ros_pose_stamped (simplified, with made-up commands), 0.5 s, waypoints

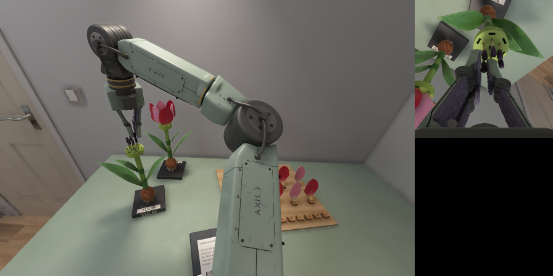R 611 357 349, 9 13 -99, -76 65 1, 7. Base. Head 14 31. Camera 243 22 590, 83 21 -52, 24 -97 0
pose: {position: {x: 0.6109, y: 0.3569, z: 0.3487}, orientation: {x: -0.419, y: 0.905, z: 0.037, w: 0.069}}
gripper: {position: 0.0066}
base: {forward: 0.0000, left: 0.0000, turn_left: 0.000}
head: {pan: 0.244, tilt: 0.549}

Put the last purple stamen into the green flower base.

pose: {position: {x: 0.6106, y: 0.3566, z: 0.3439}, orientation: {x: -0.419, y: 0.905, z: 0.037, w: 0.069}}
gripper: {position: 0.0043}
base: {forward: -0.0001, left: 0.0000, turn_left: 0.000}
head: {pan: 0.226, tilt: 0.550}
